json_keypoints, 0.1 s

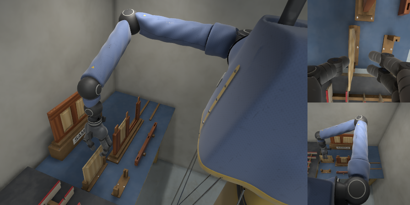R 624 73 216, -1 0 -100, -100 2 1, 36, tips 0 -30 177, 15 29 178, -15 28 178. Base. Camera 246 601 972, 19 -80 -58, -95 -30 11
{"arm": {"points": [625.6, 72.7, 336.3, 652.4, 71.9, 216.0, 596.6, 73.3, 216.6], "thumb": [0.0, -29.9, 176.8], "index": [15.2, 28.7, 178.0], "middle": [-15.2, 28.1, 178.2]}, "base": [0.0, 0.0, 0.000]}

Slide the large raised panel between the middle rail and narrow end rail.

{"arm": {"points": [635.0, 81.0, 329.9, 660.9, 80.2, 209.6, 606.8, 81.5, 210.1], "thumb": [0.0, -28.0, 176.8], "index": [15.2, 26.7, 178.0], "middle": [-15.2, 26.3, 178.2]}, "base": [0.1, -0.2, 0.000]}
